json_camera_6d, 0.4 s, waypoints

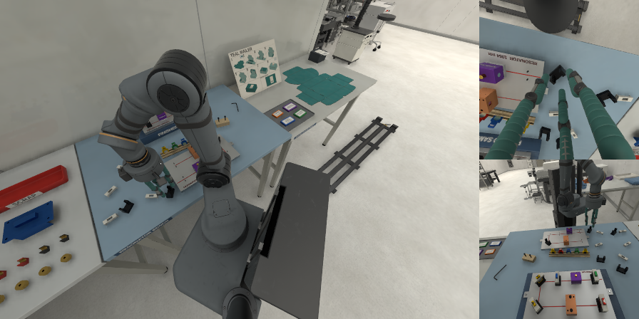R -304 114 645, -1 58 81, 5 81 -58, 44. Base. Camera 663, 0 -58 -81
{"arm": {"position": [-0.304, 0.114, 0.645], "rotation": [0.999, -0.037, 0.033, 0.050, 0.812, -0.582], "gripper": 0.044}, "base": [0.000, 0.000, 0.000]}

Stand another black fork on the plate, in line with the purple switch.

{"arm": {"position": [-0.305, 0.145, 0.691], "rotation": [0.999, -0.029, 0.033, 0.043, 0.808, -0.588], "gripper": 0.044}, "base": [0.000, 0.000, 0.000]}
